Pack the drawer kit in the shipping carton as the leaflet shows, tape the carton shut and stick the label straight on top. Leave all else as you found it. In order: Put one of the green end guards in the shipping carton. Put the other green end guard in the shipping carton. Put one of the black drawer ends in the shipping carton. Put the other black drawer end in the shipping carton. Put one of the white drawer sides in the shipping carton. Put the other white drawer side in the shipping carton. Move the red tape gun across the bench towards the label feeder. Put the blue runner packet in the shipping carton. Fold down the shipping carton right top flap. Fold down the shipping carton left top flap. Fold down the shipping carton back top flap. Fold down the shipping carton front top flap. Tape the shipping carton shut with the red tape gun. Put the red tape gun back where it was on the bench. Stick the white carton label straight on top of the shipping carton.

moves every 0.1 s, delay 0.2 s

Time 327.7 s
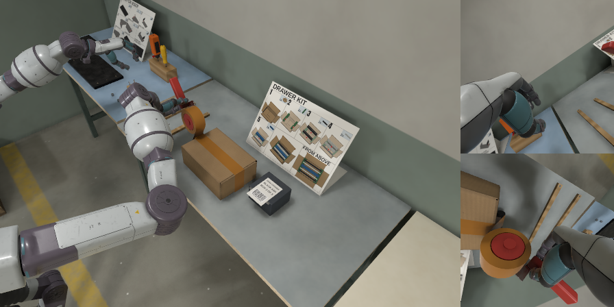C545 R449699524579514559458583536014t524539653i526576654m505571653e451689383 L385686583542587527428550451036t521470653i530414655m505414654e244693516

R481475525500501500500i499477491
R485465523501502502500t492535485i497480492
R494468519504505506500
R506483513507508510500t496535486m501483492
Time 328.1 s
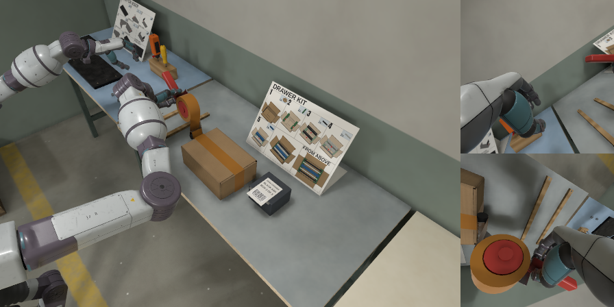C545 R442693534580514559458583537015t518538653i533574654m505575654e445685394 L385686583542587527428550451036t521470653i530414655m505414654e244693516

R515500508509510512500t497534486i499479491
R519506506510510512500
R519506506510510512500
R518504505510511513500t498535486
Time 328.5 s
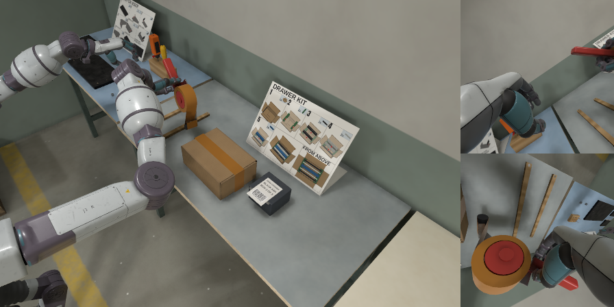C545 R443685540583519552453574548016t517539653i530575654m504575654e441683400 L385686583542587527429550451036t521470653i530414655m505414654e244693516

R518504505510511513500
R518505505510511512500
R519505506510510512500
R518505506510510513500t500535486i498479492
